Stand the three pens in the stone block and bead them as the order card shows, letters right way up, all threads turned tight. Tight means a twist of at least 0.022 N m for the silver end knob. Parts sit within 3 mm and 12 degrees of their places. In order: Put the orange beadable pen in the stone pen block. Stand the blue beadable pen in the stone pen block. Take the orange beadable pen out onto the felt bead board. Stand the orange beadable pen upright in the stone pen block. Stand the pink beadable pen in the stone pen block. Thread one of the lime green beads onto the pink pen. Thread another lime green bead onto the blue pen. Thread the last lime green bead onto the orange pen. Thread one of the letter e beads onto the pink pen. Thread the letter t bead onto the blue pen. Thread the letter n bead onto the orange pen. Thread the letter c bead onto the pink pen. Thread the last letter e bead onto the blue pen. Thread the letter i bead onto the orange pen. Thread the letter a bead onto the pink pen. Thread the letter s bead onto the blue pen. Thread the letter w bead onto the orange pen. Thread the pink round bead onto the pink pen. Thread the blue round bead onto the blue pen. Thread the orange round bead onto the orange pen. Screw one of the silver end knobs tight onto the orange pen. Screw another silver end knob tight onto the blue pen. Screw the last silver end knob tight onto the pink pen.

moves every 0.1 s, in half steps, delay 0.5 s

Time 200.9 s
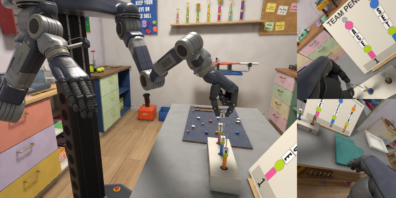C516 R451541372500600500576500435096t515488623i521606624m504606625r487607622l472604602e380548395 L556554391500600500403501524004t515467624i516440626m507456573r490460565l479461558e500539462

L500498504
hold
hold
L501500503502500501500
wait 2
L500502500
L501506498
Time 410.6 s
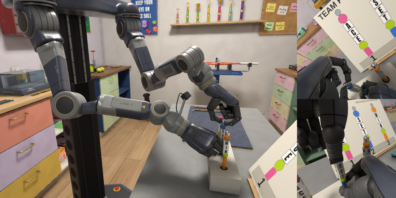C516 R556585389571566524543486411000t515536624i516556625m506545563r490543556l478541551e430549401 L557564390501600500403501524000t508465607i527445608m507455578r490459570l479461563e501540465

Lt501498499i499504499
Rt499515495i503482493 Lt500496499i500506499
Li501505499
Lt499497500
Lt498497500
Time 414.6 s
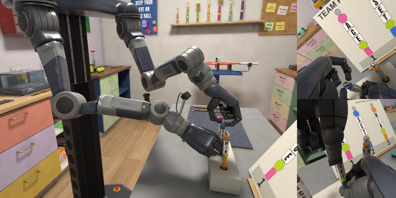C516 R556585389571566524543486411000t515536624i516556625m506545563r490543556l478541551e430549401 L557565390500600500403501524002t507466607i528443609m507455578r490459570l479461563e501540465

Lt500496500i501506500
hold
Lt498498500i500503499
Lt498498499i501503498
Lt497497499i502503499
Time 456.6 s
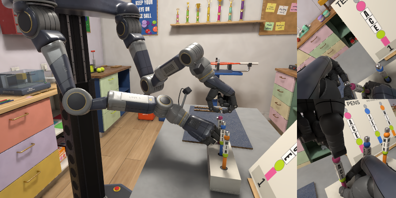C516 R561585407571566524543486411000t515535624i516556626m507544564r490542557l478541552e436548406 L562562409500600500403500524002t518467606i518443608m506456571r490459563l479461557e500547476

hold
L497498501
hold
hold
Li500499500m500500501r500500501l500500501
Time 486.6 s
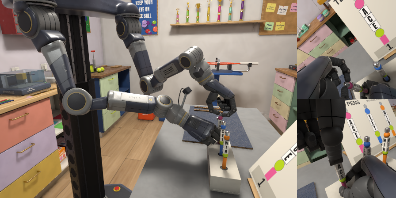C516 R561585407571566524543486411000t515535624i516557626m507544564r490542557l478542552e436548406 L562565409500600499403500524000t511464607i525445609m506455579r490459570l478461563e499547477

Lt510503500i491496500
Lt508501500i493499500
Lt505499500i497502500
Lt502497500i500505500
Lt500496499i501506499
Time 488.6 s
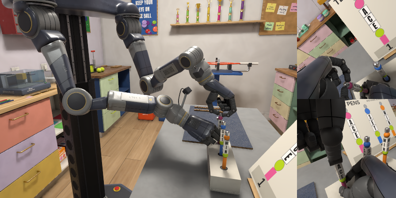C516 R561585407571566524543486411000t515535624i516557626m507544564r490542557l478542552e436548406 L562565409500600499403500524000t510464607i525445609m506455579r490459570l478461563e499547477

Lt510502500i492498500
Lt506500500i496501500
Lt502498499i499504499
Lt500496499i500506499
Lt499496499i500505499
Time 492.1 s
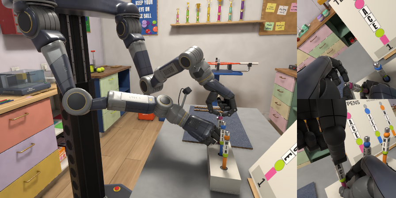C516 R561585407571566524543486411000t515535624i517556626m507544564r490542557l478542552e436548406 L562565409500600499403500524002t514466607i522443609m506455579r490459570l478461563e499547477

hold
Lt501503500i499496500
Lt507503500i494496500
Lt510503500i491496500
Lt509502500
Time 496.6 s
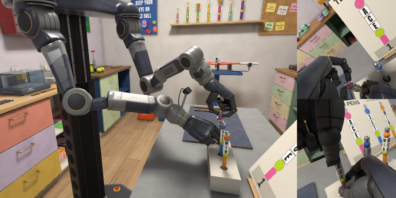C516 R561585407571566524543486411000t516535624i517556626m507544564r490542557l478542552e436548406 L562565409500600500403500524001t508465607i528443609m506455579r490459570l478461563e499547477

Lt501498499i499504499
Lt500496499i500506499
hold
Lt499497500
Lt498497500i501503499
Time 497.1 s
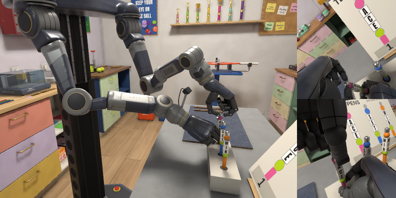C516 R561585407571566524543486411000t516535624i517556626m507544564r490542557l478542552e436548406 L562565409500600499403500524007t518469607i519439609m506455579r490459570l478461563e499547477

Lt497497499i502503499
Lt496497499i503503499
Lt496496499i504504499
Lt496496499
Lt497495499i503504499
Li501504499
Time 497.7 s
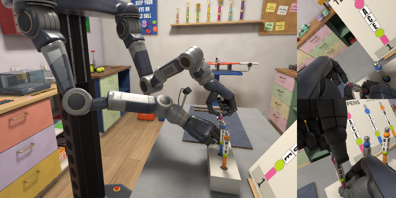C516 R561585407571566524543486411000t516535624i517556626m507544564r490542557l478542552e436548406 L562565409500600499403500524003t518466607i518443609m506455579r490459570l478461563e499547477

Lt497499500i502501500
Lt496502500i503498500
Li503497499
Lt501503499i500496499
Lt506503499i495495500
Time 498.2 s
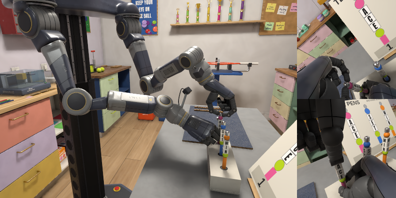C516 R561585407571566524543486411000t517535624i517556626m507544564r490542557l478542552e436548406 L562565409500600499403500524000t511465607i524444609m506455579r490459570l478461563e499547477

Lt509503500i491496501
Lt509502500i492497500
Lt506500500i496501500
Lt502498500i499504500
Lt500496500i500506500
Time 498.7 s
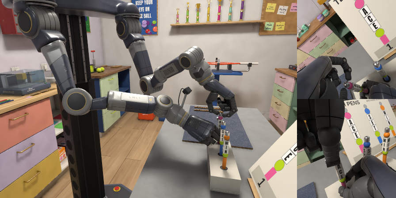C516 R561585407571566524543486411000t516535624i517556626m507544564r490542557l478542552e436548406 L562565409500600499403500524003t508466607i528442608m506455579r490459570l478461563e499547477

Li500505499
Lt499497500
Lt498497499i501503499
Lt497497499i502503499
Lt497497499i503503499
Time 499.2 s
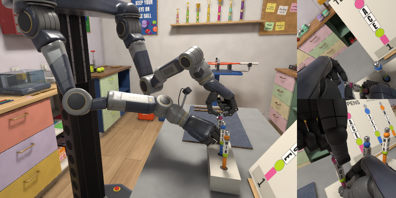C516 R561585407571566524543486411000t517535624i517556626m507544564r490542557l478542552e436548406 L562565409500600499403500524006t519468606i518440609m506455579r490459570l478461563e499547477

Lt496497499i503504499
Lt496496499i503504499
Lt496496499i502504499
Lt498495499i502504499
Lt499496499
Lt498499499i501501499
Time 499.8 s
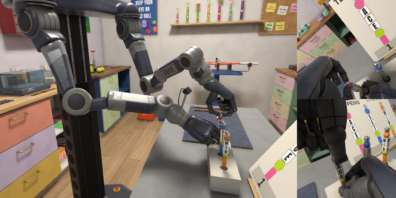C516 R561585407571566524543486411000t517535624i517556626m507544564r490542557l478542552e436548406 L562565409500600499403500524002t516466607i520443609m506455579r490459570l478461563e499547477

Lt497502499i503498499
Lt497502499i503497499
Rt500507498 Lt500502500i501496500
Lt504503500i496496500
Lt508503500i493496500
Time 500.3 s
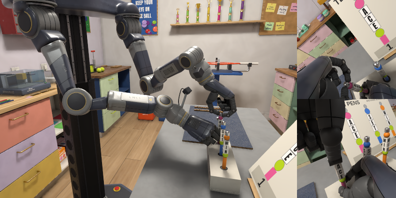C516 R561585407571566524543486411000t517535624i517556626m507544564r490542557l478542552e436548406 L562565409500600499403500524000t510464607i525445609m506455579r490459570l478461563e499547477

Lt509503500i492497500
Lt499500500i501500500
Lt501501500i499498500m500501497r500500498l500500499
Lt502501500i497498499m500502496r500501496l501500497
Lt504500500i496499499
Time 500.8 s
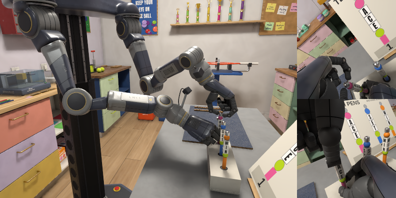C516 R561585407571566524543486411000t516535624i517556626m507544564r490542557l478542552e436548406 L562565409500600499403500524004t509467606i527441608m506455579r490459570l478461563e499547477

Lt502499500i498501500
L497500501502500501500i499501500l500500499
hold
hold
L496500503
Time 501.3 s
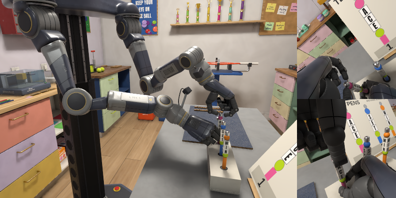C516 R561585407571566524543486411000t516535624i517556626m507544564r490542557l478542552e436548406 L562565409500600499403500524008t516469606i520437608m506456576r490459568l479461562e499547477

hold
L497498501
hold
Lt500499500i500502500
Lt500496500i501505500
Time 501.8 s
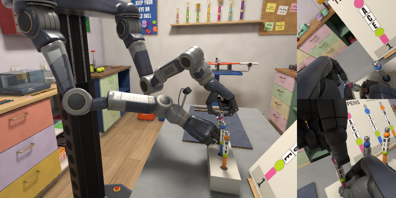C516 R561585407571566524543486411000t516535624i517556626m507544564r490542557l478542552e436548406 L562565409500600500403500524006t518468606i518438608m506457575r490460566l479461560e499547477

Lt500496500
Li501505500
Lt500501499i500501499
Lt500498498i500503498m500500498r500499498l500500499
Lt501495497i501505497m500500497r500500497l500500497
Lm500500497r500500497l501500497
Lt501494498i501506498m500500497r500500497
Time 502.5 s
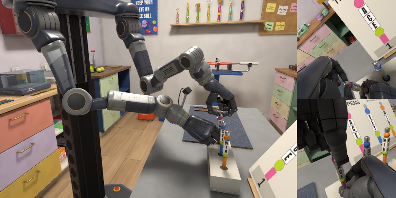C516 R561585407571566524543486411000t516535624i517556626m507544564r490542557l478542552e436548406 L561565409500600500403500524002t518466607i519441608m506457575r490460566l479461560e499547477

Lm500500497r500500497l501499498
Lm500500497l500500498
Li501506497m500500497r499500497l500500498
hold
Lm500500497r500499497l500499498
hold
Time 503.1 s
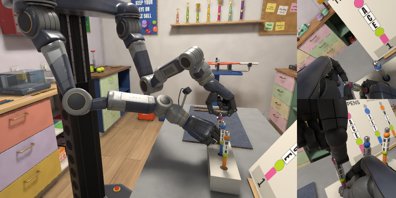C516 R561585407571566524543486411000t516535624i517556626m507544564r490542557l478542552e436548406 L561565409500600500403500524001t518466606i519443608m507457570r491460562l479461556e499547477

Lm500500497r500499498l500499498
hold
hold
Lm500499499r500498499l500499499
hold
hold
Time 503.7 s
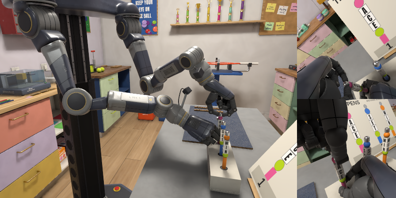C516 R561585407571566524543486411000t516535624i517556626m507544564r490542557l478542552e436548406 L562565409500600500403500524001t518466606i519443608m507457565r490459558l479460553e499547477

Li501505498m500500501r500501501l500500501
Lt500501499i500497499m500501502r500501502l500501502
Lt500503500i500495500m500501503r500501503
Lt501502500i499496500m500500503l501501502
Lt502501500r500500502
Lm500500502l501500502
Lt502500500r500500502
Lt501498500i500503500m500500502l500500501
Lt500495499i501507499
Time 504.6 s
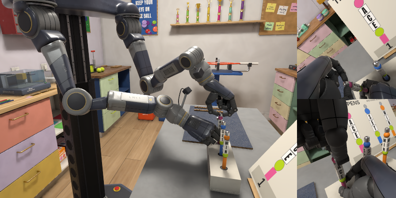C516 R561585407571566524543486411000t516535624i517556626m507544564r490542557l478542552e436548406 L561565409500600500403500524004t518467606i519440608m507457565r490458558l478459553e499547477

Lt499491497i501510497l500500501
Lt498492497i502509497
Lm500500501r500501501
Lt498493497
Lt498492497i501508496
Lt497492497
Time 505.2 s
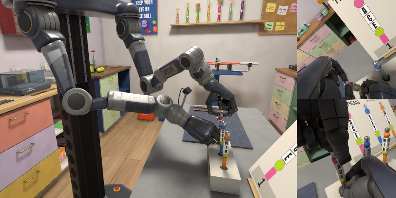C516 R561585407571566524543486411000t516535624i517556626m507544564r490542557l478542552e436548406 L561565409500600500403500524002t520466606i518441608m507456569r491459561l479459555e499547477

Li501509496
Lt498491496i502509496
Lt498490496
Li500509496
Lt497499500i502501500
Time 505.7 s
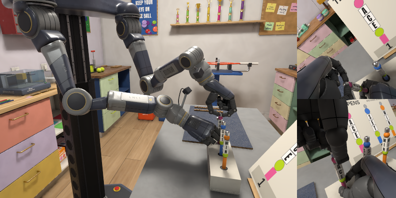C516 R561585407571566524543486411000t516535624i517556626m507544564r490542557l478542552e436548406 L561565409500600500403500524000t518465606i520443609m507456570r491460562l479459556e499547477

Lt496502500i503498500
Lt495503500i503495500
Lt498503500i501496500
Lt504503500i496495500
Lt509503500i491496500
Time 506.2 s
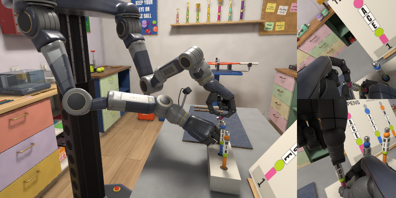C516 R561585407571566524543486411000t516535624i517556626m507544564r490542557l478542552e436548406 L561565409500600500403500524000t513462606i525446608m507456570r491460562l479459556e499547477

Lt511502500i491497500
Li495501499
Lt503497499i499505499
Lt500492497i501509497
Lt499490497i501510497
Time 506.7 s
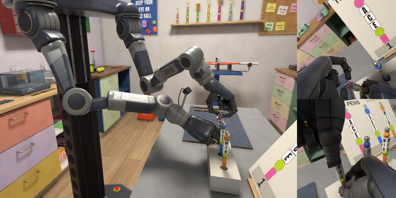C516 R561585407571566524543486411000t516535624i517556626m507544564r490542557l478542552e436548406 L562565409500600500403500524002t510466606i527441608m507456570r491460562l479459556e499547477

Lt498492497
hold
Lt498492496i502508496
Lt498492496
Lt497492496i503509496
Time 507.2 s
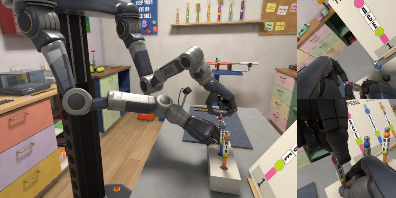C516 R561585407571566524543486411000t516535624i517556626m507544564r490542557l478542552e436548406 L561565409500600500403500524001t520466606i519442608m507456570r491460562l479459556e499547477

Lt497491497
Li502509496
Lt499490497i500509496
hold
Lt496501500i502499500
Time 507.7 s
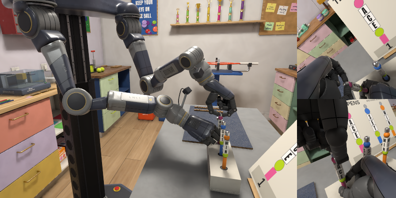C516 R561585407571566524543486411000t516535624i517556626m507544564r490542557l478542552e436548406 L561565409500600500403500524000t518464606i519443608m507456570r491460562l479459556e499547477

Lt494504500i503496500
Lt496504500
Lt502503500i499496500
Lt508503500i494496500
Lt510503500i490496500
